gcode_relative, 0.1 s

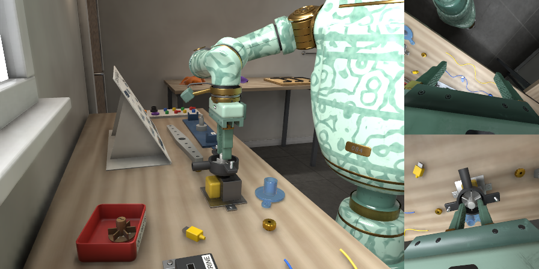R 410 -179 116, 0 1 -100, -38 -92 0, 28. L 320 249 286, -1 0 -100, -1 100 0, 110. Base. Camera 847 328 366, -57 -77 -30, -81 59 0

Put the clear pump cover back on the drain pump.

T1 G91 G1 X-15.5 Y11.8 Z-2.5 A0.0 B-0.1 C-4.8 S28.3
